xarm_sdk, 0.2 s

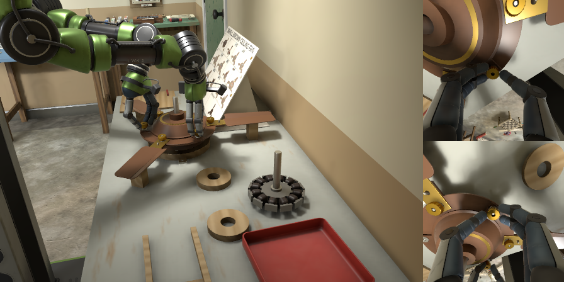R 475 -63 91, -2 -6 -100, -38 -92 7, 20, tips 0 -20 145, 12 17 146, -12 17 147. L 330 32 92, 5 3 -100, -80 -60 -6, 19, tips 0 19 145, 12 -17 146, -12 -18 147. Base. Camera 312 -995 526, 19 87 -45, 97 -23 -4
right.set_servo_cartesian([475.1, -62.9, 91.3, 176.1, -0.1, -22.2])
right.set_gripper_position(137)
right.move_thumb(0.0, -20.2, 145.1)
right.move_index(11.5, 17.0, 146.0)
right.move_middle(-11.5, 17.5, 146.7)
left.set_servo_cartesian([330.4, 31.8, 92.3, -176.8, -0.1, -53.3])
left.set_gripper_position(131)
left.move_thumb(0.0, 19.1, 145.2)
left.move_index(11.5, -16.7, 145.8)
left.move_middle(-11.5, -18.1, 146.6)
base.move(0.0, 0.0, 0.0)

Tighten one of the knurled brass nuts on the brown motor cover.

right.set_servo_cartesian([473.9, -61.3, 95.5, 176.8, -0.1, 17.7])
right.set_gripper_position(145)
right.move_thumb(0.0, -20.0, 144.9)
right.move_index(11.5, 17.5, 145.9)
right.move_middle(-11.5, 18.0, 146.7)
left.set_servo_cartesian([330.7, 30.6, 96.4, -176.9, 0.0, -14.7])
left.set_gripper_position(150)
left.move_thumb(0.0, 20.1, 145.2)
left.move_index(11.5, -18.1, 145.8)
left.move_middle(-11.5, -19.4, 146.6)
base.move(0.0, 0.1, 0.0)
